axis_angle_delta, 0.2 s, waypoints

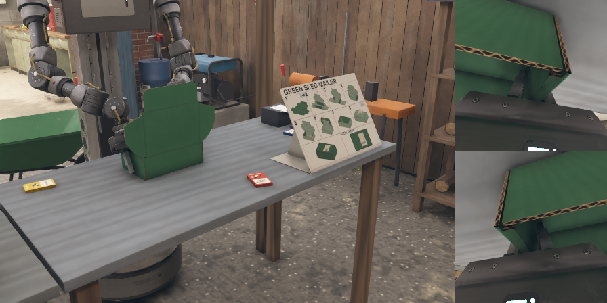R 619 -126 25, 43 6 -90, -13 99 1, 25. L 592 102 24, 43 5 -90, -13 99 -1, 25. Base. Camera 1937 -593 574, -79 50 -34, 54 84 -2

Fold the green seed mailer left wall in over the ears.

right position: -0.3 -0.1 2.5; rotation: 0.44 -0.88 -0.16 0.1
left position: -0.3 -0.1 2.7; rotation: 0.18 -0.85 -0.50 0.3
base: 0.0 0.0 0.0
